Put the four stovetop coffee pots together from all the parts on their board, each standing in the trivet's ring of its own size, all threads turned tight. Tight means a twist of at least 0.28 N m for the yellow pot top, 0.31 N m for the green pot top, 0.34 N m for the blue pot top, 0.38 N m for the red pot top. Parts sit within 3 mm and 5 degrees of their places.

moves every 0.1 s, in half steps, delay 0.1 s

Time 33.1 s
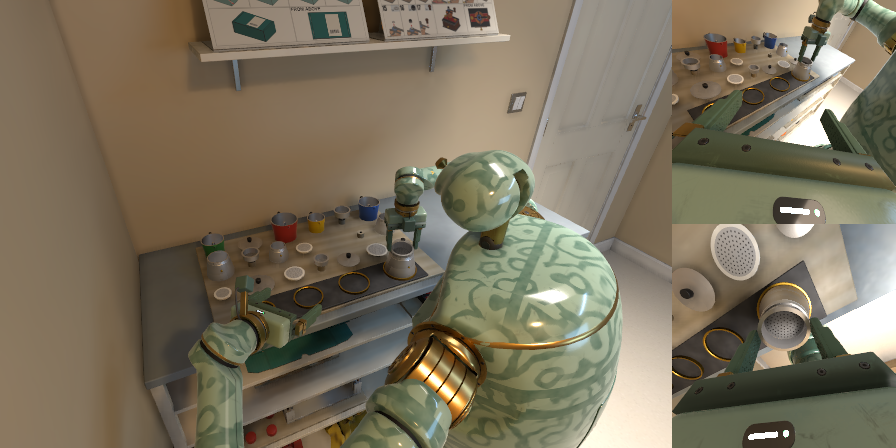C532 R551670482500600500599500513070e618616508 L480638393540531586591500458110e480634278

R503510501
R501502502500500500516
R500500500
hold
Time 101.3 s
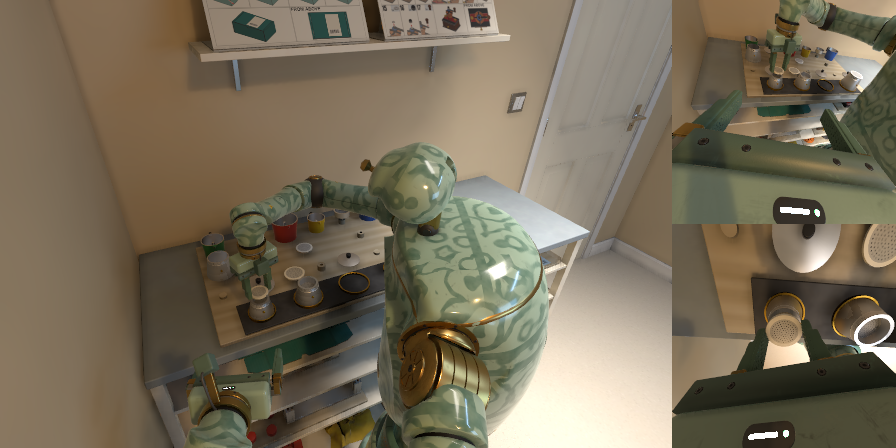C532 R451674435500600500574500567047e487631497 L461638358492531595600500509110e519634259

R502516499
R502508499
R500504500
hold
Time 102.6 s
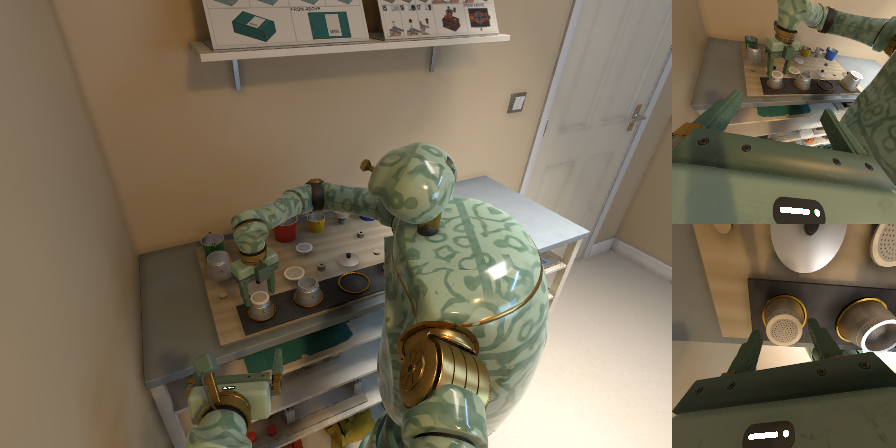C532 R451677435500600500574500567064e487632497 L461638358492531595600500509110e519634259

hold
hold
R502500499
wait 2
R490486512
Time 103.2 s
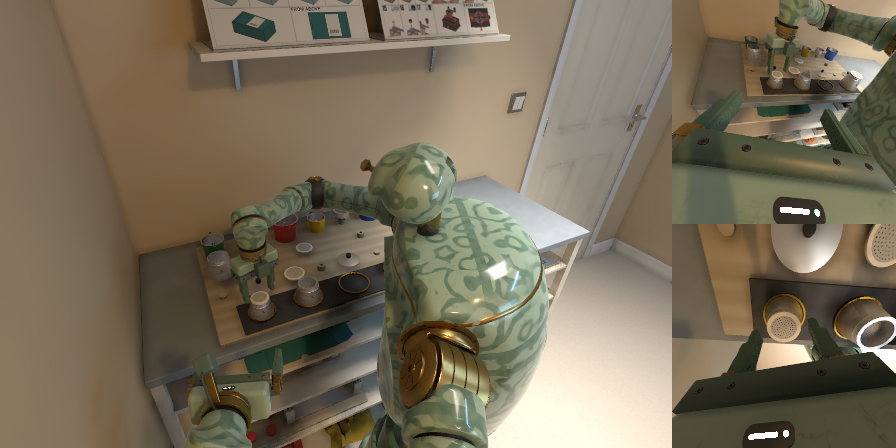C532 R451675435500600500574500567064e487631497 L462638358492531595600500509110e519634259

R476476526500500500504
R461474545
R448480560500500500506
R441486570e507486512
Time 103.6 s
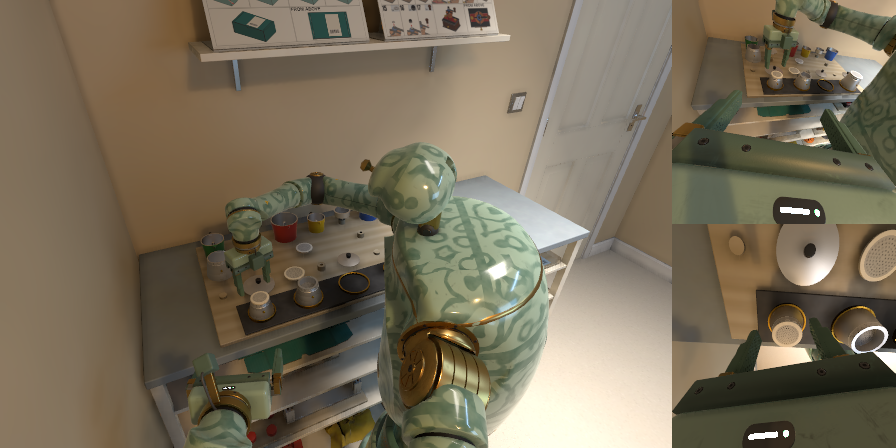C532 R446671441500600500574500567068e487627499 L462638358492531595600500509110e519634259

R437490571501500502505e505490507
R436494574
R436498574
R434504574
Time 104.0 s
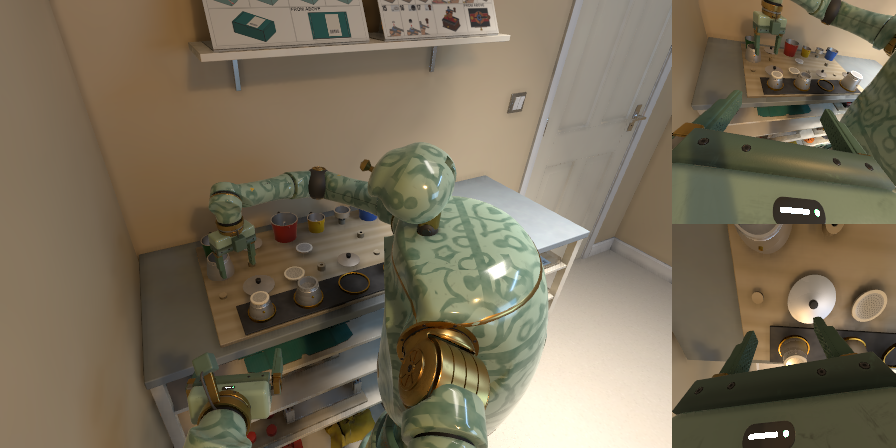C532 R432669456500600500574500567078e488624500 L461638358492531595600500509110e519634259

R435506572
R438510568
R443514564
R455518551
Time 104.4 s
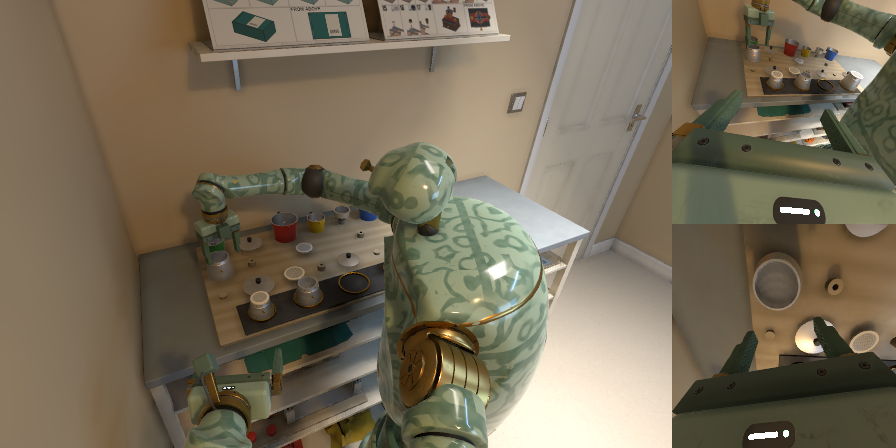C532 R418670472501600500574500567078e486622497 L461638358492531595600500509110e519634259

R469518536
R485512516
hold
hold
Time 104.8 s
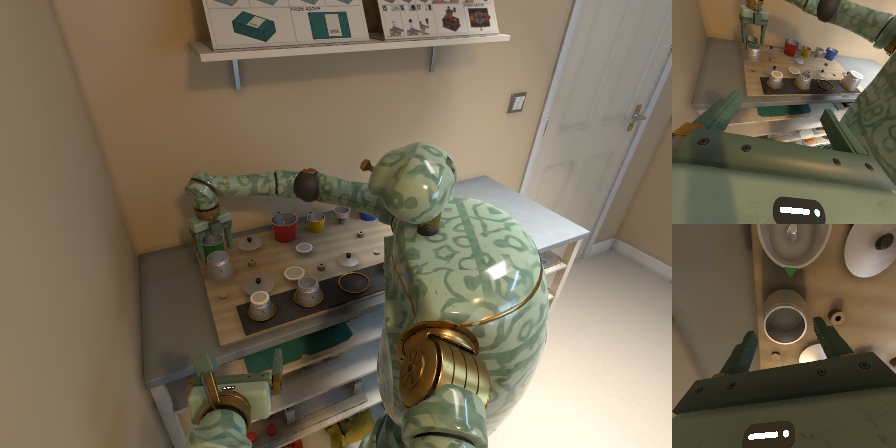C532 R411674480500600500574500567078e482622491 L461638358492531595600500509110e519634259

hold
R504510499
R506520500498500501500
R504522500
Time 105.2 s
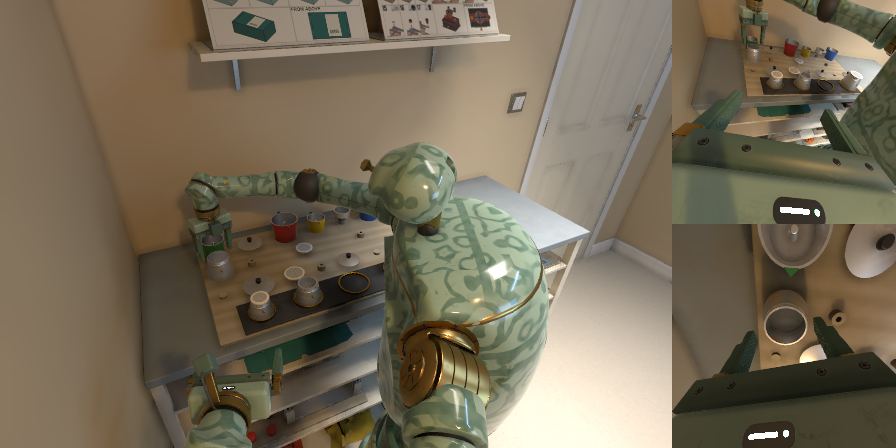C532 R411675479500600501574500567078e483623491 L461638358492531595600500509110e519634259

R502516499
R500508500
hold
R502500499
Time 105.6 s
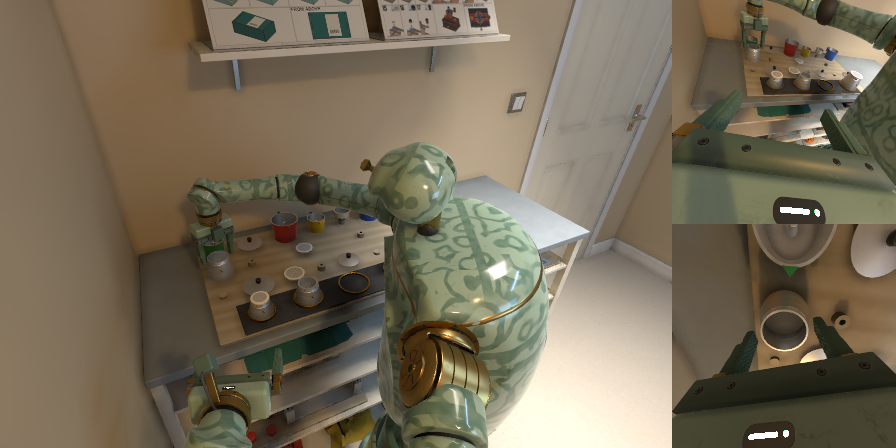C532 R412678479500600500574500567078e483625492 L461638358492531595600500509110e519634259

R502500499500500500460
R500500500500500500460
R500498500500500500460
R500498500500500500490
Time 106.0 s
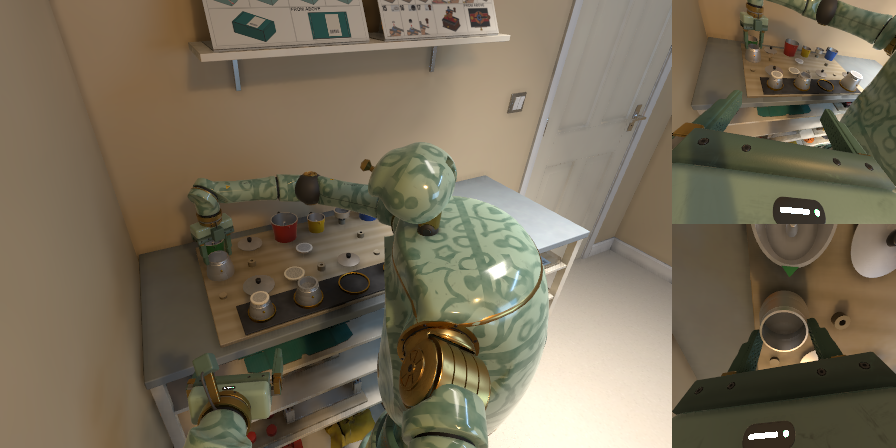C532 R412679479500600500574500567063e483625492 L462638358492531595600500509110e519634259

R502500499500500500490
R502500499500500500490
hold
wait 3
R509480496500502500500
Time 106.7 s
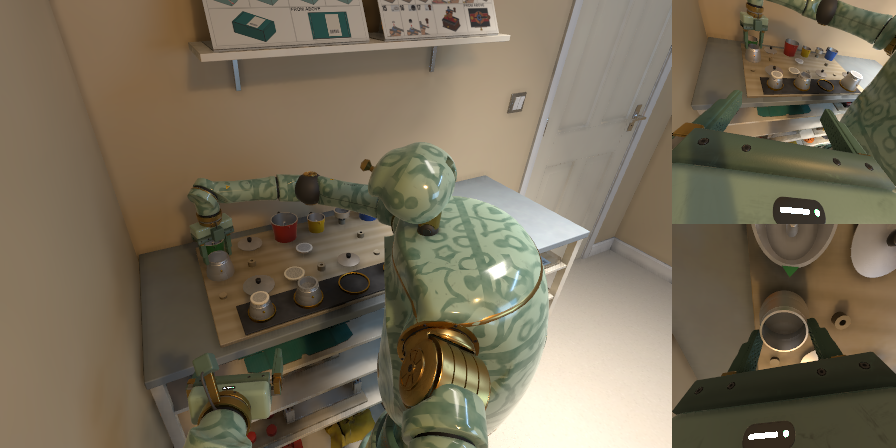C532 R412679479500600500574500567063e483625492 L461638358492531595600500509110e519634259

R523460493
R546450485500504500500e527486543
R568450476500506500500e538492554
R581456471499506498500
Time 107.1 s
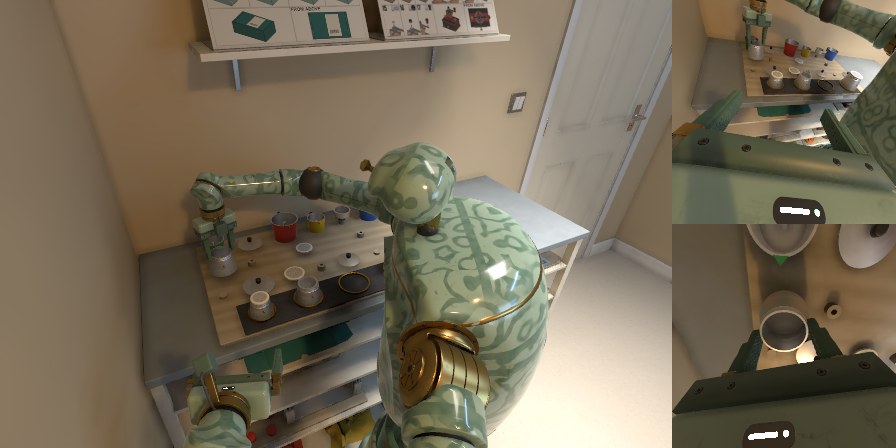C532 R417672478499600500575500566063e486623498 L461638358492531595600500509110e519634259

R589462468499506498500
R592470467499508498500
R592474467499510498500
R594476466499510498500
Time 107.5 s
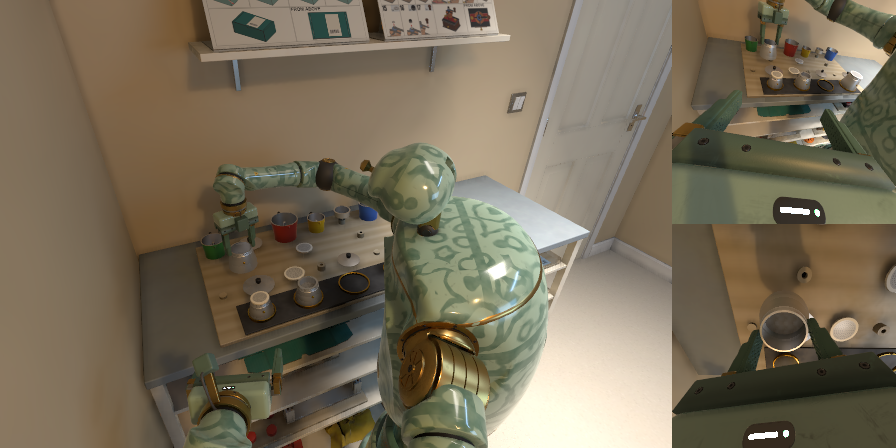C532 R435664471499600500578501562063e496621509 L462638358492531595600500509110e519634259

R594478466499508498500
R594482466499508498500
R594482466499508498500e527510520
R590484468499506498500
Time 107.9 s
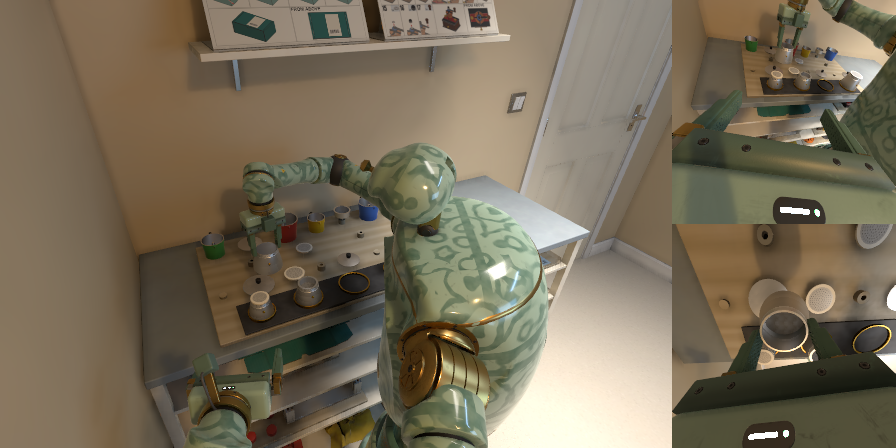C532 R455660464499600500582501557063e503621516 L462638358492531595600500509110e519634259

R585488470499506498500
R570490475
R551492483499502498500
R528496489
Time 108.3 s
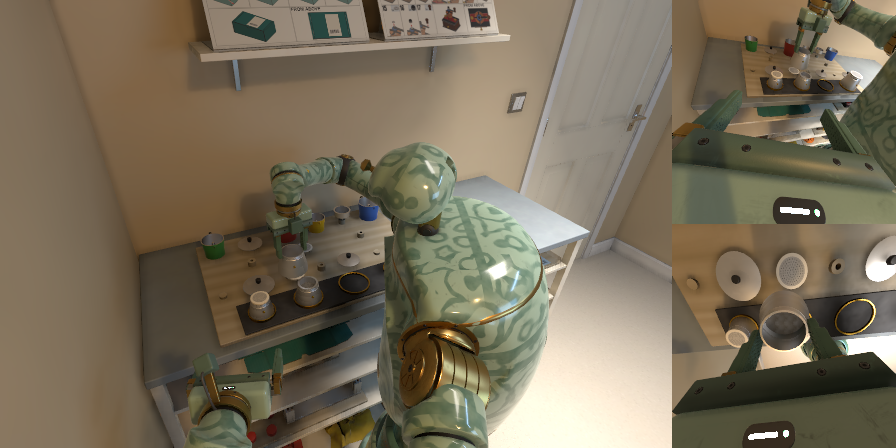C532 R471658459499600500585501553063e507622519 L462638358492531595600500509110e519634259

hold
R502498499
hold
hold
B494497503
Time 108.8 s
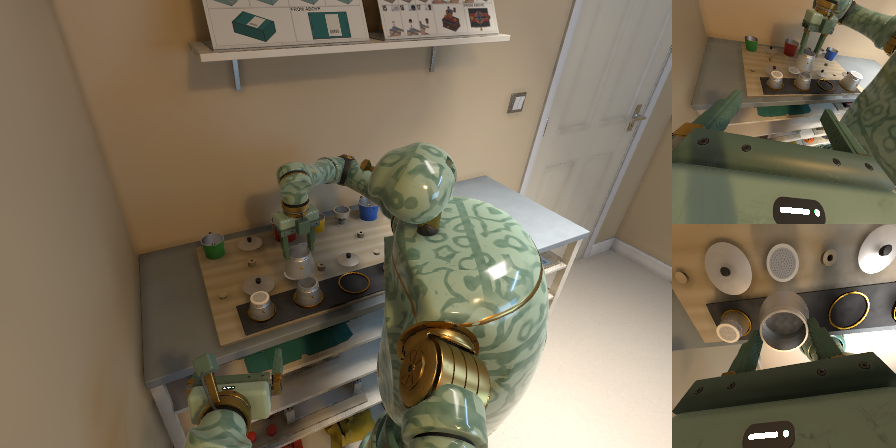C532 R476657457500600500585500553063e508623519 L461638358492531595600500509110e519634259

B485491509
B474485516
B465480521
B458476525
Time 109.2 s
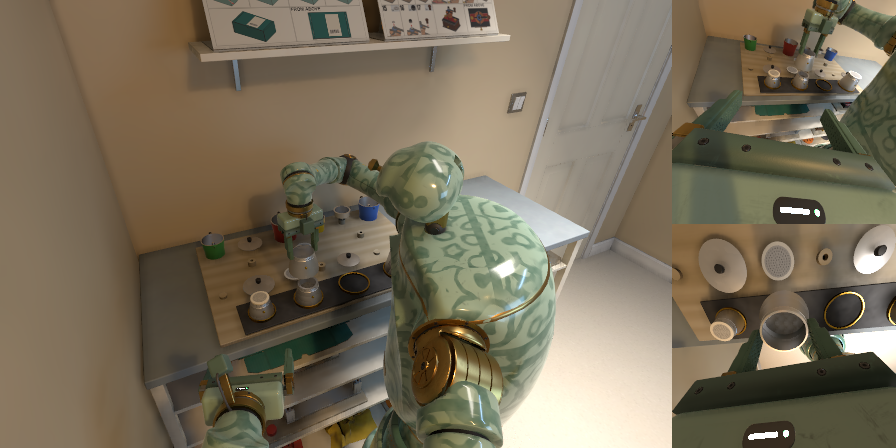C532 R479657457500600500584500554063e511623520 L466638358490531595599500511110e529634261

B454473527
B452472528
B453472528
B457475526
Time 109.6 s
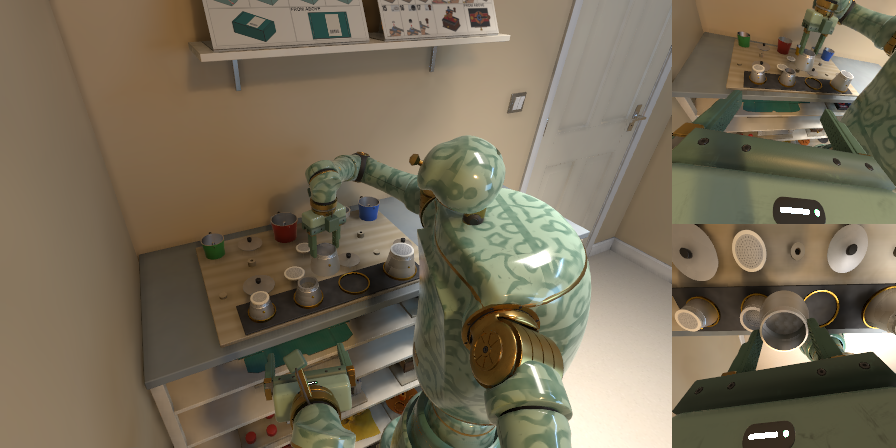C532 R496657461500600500579500561063e521623525 L492638360482531593598500519110e560634268

B464479522
B472484516
B482490510
hold
